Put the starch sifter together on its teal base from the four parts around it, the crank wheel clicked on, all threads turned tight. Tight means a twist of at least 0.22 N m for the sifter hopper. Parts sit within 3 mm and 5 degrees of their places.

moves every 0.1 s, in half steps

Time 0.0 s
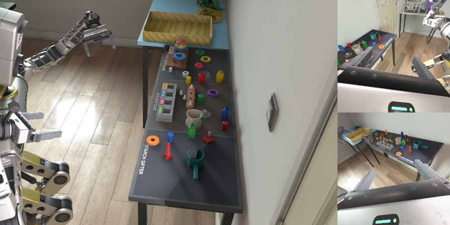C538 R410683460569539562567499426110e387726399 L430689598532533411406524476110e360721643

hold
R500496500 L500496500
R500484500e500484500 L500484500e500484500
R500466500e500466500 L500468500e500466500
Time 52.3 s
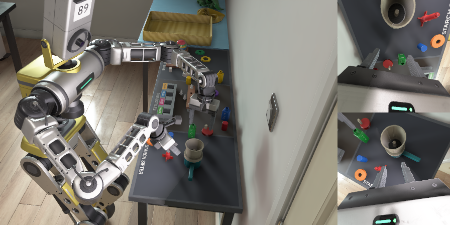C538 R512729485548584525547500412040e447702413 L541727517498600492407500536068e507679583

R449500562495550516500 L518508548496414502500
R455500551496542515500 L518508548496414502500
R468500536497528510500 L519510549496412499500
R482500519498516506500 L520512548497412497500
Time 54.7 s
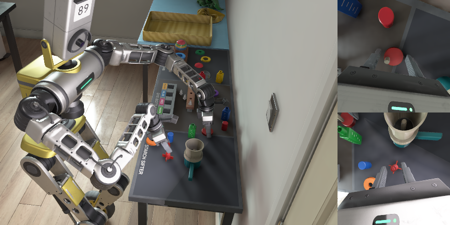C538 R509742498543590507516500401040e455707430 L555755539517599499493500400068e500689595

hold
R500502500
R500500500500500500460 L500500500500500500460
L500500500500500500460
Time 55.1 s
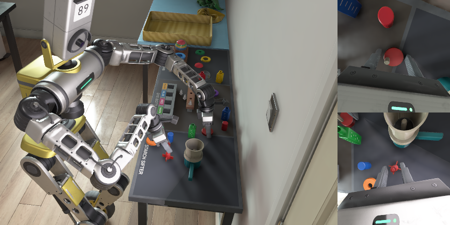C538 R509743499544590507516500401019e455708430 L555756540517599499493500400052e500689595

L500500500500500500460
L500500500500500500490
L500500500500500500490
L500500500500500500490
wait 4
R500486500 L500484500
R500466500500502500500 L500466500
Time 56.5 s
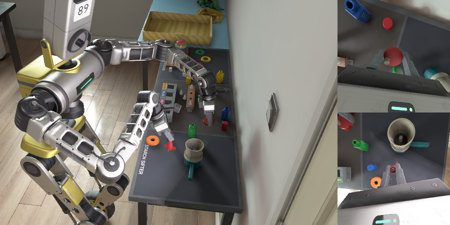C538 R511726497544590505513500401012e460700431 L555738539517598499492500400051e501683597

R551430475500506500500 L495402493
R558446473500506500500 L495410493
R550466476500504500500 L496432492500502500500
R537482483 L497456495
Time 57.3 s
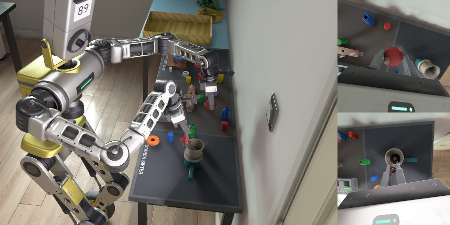C538 R525713491544590503508500400012e464690433 L554716538517598499491500400051e502675595

hold
R510500500
R523502501
R534512502
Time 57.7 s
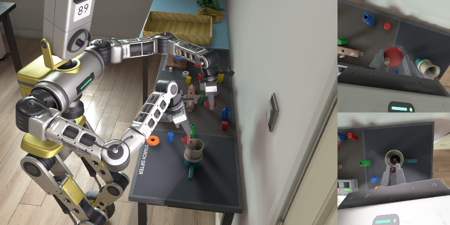C538 R527713491543590503508500400012e464689434 L554716538517598499491500400051e502675595

R542524503
R533536501
R517544501
R507544501
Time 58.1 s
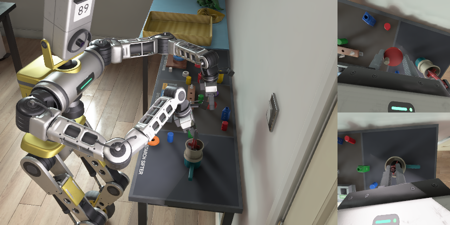C538 R534720491543590503508500400012e465691437 L554716538517598499491500400051e502675596

R502538501
R498532499
R498528499
R500520500
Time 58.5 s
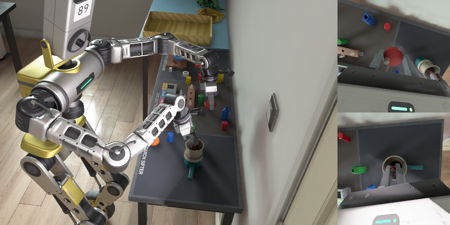C538 R534728491544590503508500400012e464695436 L554716538517598499491500400051e502675596

R500512500
R500506500
hold
hold
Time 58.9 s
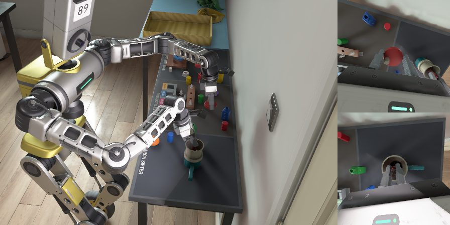C538 R534729491544590503508500400012e463696436 L554716538518598499491500400051e502675596

R500504500500500500520
hold
hold
hold
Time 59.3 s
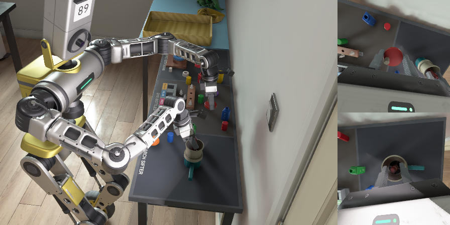C538 R534730491544590503508500400032e463696436 L554716538517598499491500400051e502675596

R496492499 L496500492500502500500
R491480498 L488500480500506500500
R485466490 L475500461500512500500
R479452475 L458500440500520500500
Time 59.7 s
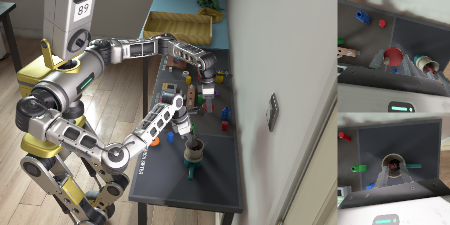C538 R532724490544590503508500400032e463694435 L550716532517598497484500401051e503676594

R478452454e488490461 L448500424500524500500
R486466432 L443500418500526503500
R493482417 L443500415500526503500
R498490411 L443500415500526500500e515496453
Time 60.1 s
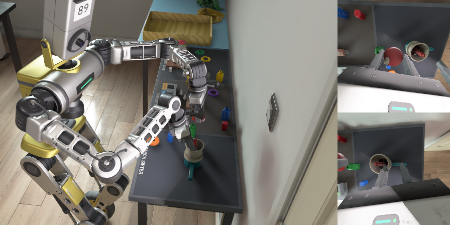C538 R529718474544590504508500400032e459693424 L537716513516599494465500406051e506676585

R499494409 L445500416498528499500
R501496408 L446500420499526502500
R501496408 L455502435499522502500
R501496410 L470500455500514500500
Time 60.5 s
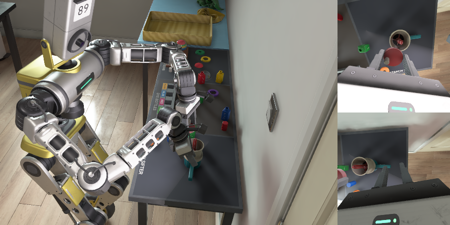C538 R529716454544590504508500400032e451692413 L527716498515599491449500414051e509676574

R500496428 L482500475500508500500
R501498452
R502500473 L498500499
R502500488
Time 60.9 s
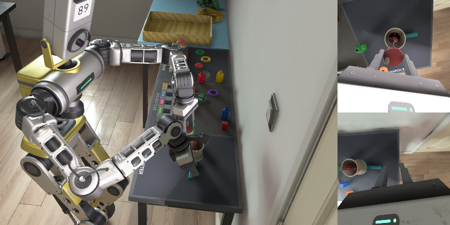C538 R529716445544590504508500400032e447691407 L525716496514599491447500415051e509676571

hold
hold
hold
L509500495
L520502488
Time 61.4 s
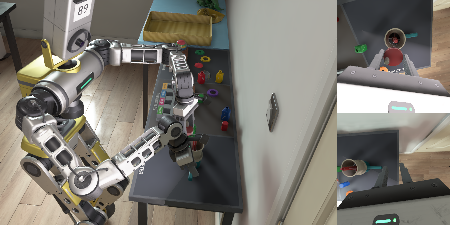C538 R529716444544590504508500400032e447691407 L526716495514599491447500415051e509676570

L532506483
L539512478
L532518480
L520522488
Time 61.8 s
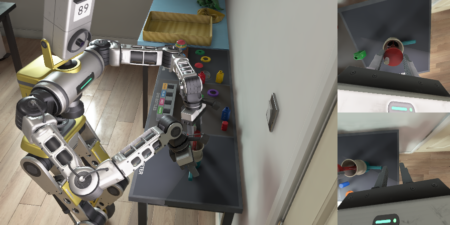C538 R529716444544590503508500400032e447691407 L533719491514599491447500415051e510676565

L510520498
L501516498
L500512500
L500508500
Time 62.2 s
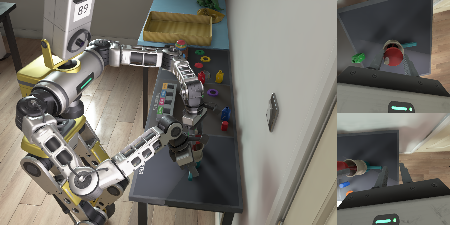C538 R529716444544590504508500400032e447691407 L534722490514599491447500415051e509678565

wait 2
L500506500
L500508500
L500512500
L500516500
L500520500
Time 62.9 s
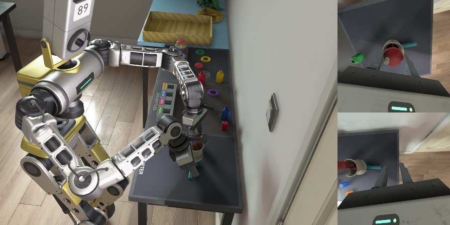C538 R529716445544590503508500400032e447691407 L534723490515599491447500415051e509678565

L500526500
L500532500
L499536502
L499540502502500501500
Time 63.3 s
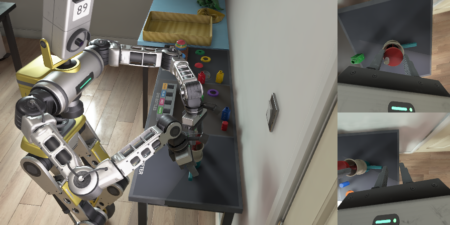C538 R529716445544590503508500400032e447691407 L534723490516598490447500415051e509678565

hold
L500542503
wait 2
L499536502
L499530502
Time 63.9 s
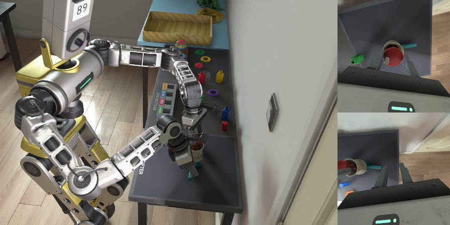C538 R529716445544590503508500400032e447691407 L534723490516598490447500415051e509679565

L499522502
L499514502
L499508502
L499502502
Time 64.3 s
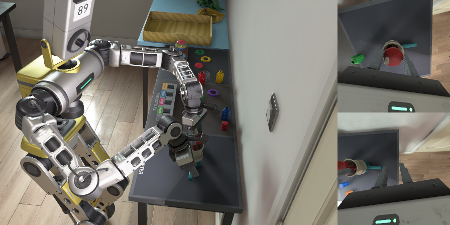C538 R529716444544590503508500400032e447691407 L534723490516598490447500415051e509678565

hold
hold
L499502502502500501521
hold
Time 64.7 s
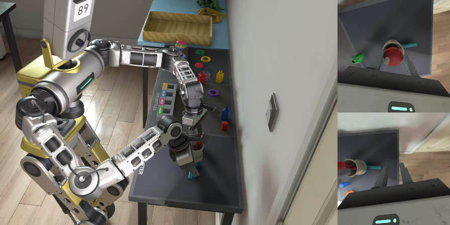C538 R529716444544590504508500400032e447691407 L534723490515598491447500415051e509678565

hold
hold
L500498500
L499486502
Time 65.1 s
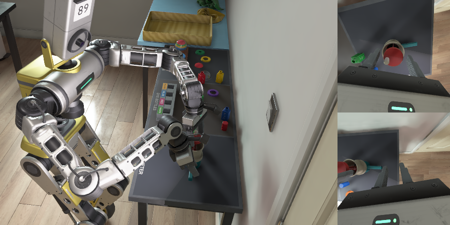C538 R529716444544590504508500400032e447691407 L534723491514599491447500415072e509678565

L496472507498500499500
L494454523497500495500
L493442541495500493500
L492444561493500489500
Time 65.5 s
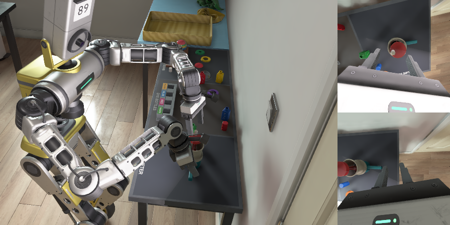C538 R529716444544590504508500400032e447691407 L533712497519598488447500415072e509675571

L495452573491500485500
L495462579490500484500
L496468574491500485500
L497476557493500489500
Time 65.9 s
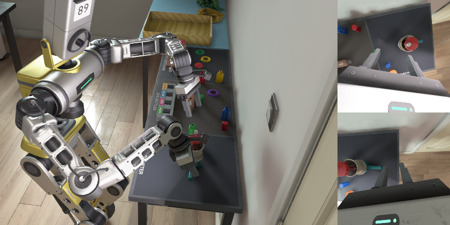C538 R529716445544590504508500400032e447691407 L532704513530594482447500415072e505673590

L498486537495500493500
L499494517
hold
hold
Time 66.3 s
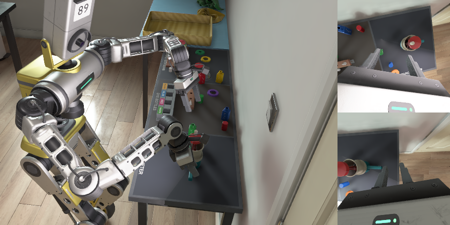C538 R529716444544590504508500400032e447691407 L531702517532593480447500415072e502672596

hold
hold
hold
hold
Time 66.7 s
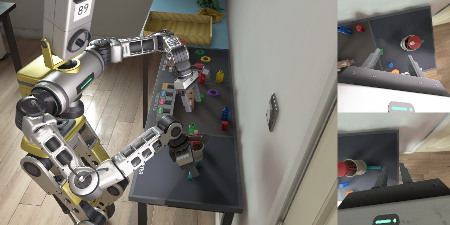C538 R529716444544590504508500400032e447691407 L531702517532593480447500415072e502672596

hold
hold
hold
hold
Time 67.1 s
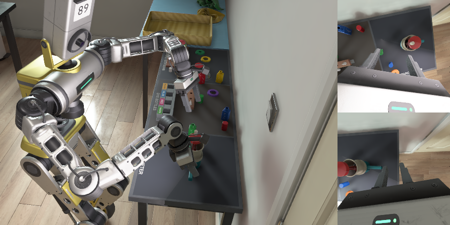C538 R529716444544590504508500400032e447691407 L531702517532593480447500415072e502672596

done
